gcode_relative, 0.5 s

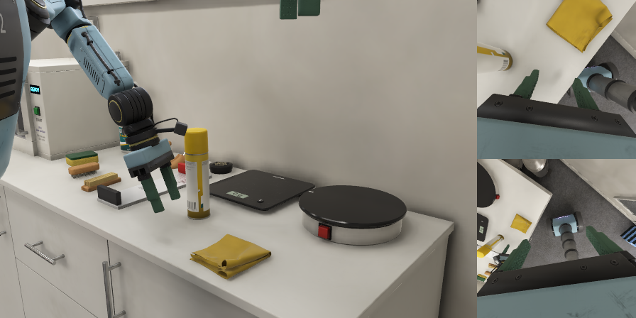R 420 37 459, 0 0 -100, 0 -100 0, 110. L 221 417 93, 31 -13 -94, -36 -93 0, 67. Camera 325 -475 432, 5 96 -27, 100 -6 -1

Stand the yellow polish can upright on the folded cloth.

T1 G91 G1 X-0.1 Y0.1 Z0.0
T2 G91 G1 X-50.3 Y79.1 Z29.7 A-3.6 B-16.0 C8.1 S86.4
